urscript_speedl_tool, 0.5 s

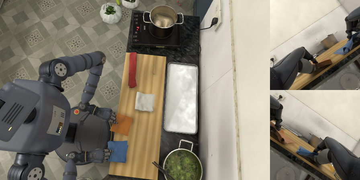R -135 1211 -6, 73 68 8, 68 -73 2, 0, tips 15 37 125, 17 52 126, 6 45 63, -11 43 56, -22 42 51. L -114 1211 173, 67 68 -29, -65 73 21, 0, tips 15 -38 126, 17 -53 126, 6 -45 63, -10 -43 56, -22 -42 51. Base. Camera 2007, 1 95 31, 100 -1 0

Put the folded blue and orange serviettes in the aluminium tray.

speedl(in_tool([-0.007, 0.067, -0.016, 0.41, -0.01, 0.06]), a=5) # right
rq_move(255) # right
set_thumb([0.000, 0.000, 0.000]) # right
set_index([0.000, 0.000, 0.000]) # right
set_middle([0.000, 0.000, 0.000]) # right
set_ring([0.000, 0.000, 0.000]) # right
set_little([0.000, 0.000, 0.000]) # right
speedl(in_tool([-0.016, -0.066, -0.018, -0.40, -0.02, -0.05]), a=5) # left
rq_move(255) # left
set_thumb([0.000, 0.000, 0.000]) # left
set_index([0.000, 0.000, 0.000]) # left
set_middle([0.000, 0.000, 0.000]) # left
set_ring([0.000, 0.000, 0.000]) # left
set_little([0.000, 0.000, 0.000]) # left
set_base([0.000, 0.000, 0.000])
